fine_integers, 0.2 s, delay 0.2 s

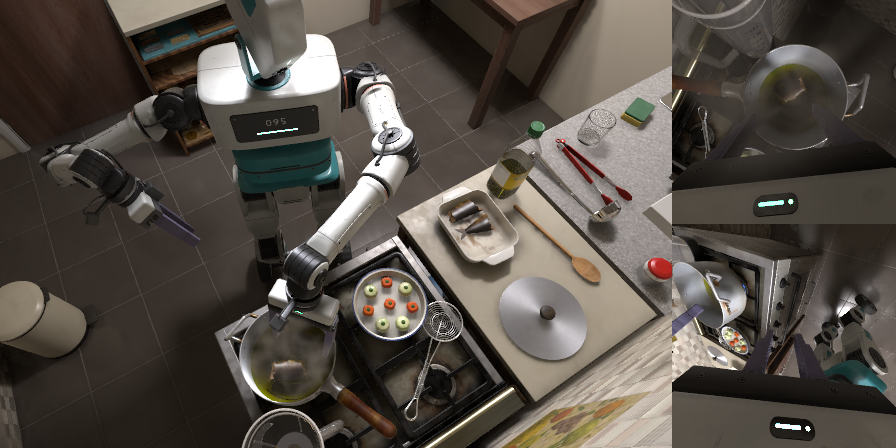R 344 -240 1103, 20 46 -86, -84 -37 -40, 40. L 622 -10 1070, 23 -14 -96, -49 -87 1, 105. Base. Camera 846 41 1978, -48 7 -88, 16 99 -1
34351,-23955,110318,-22432,13399,912,3984,62228,-956,106973,29388,-7766,4046,10484,0,0,0

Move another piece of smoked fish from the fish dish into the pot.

34365,-23897,110326,-22446,13411,895,3984,57819,8580,106471,28756,-9638,2604,9884,0,3,2
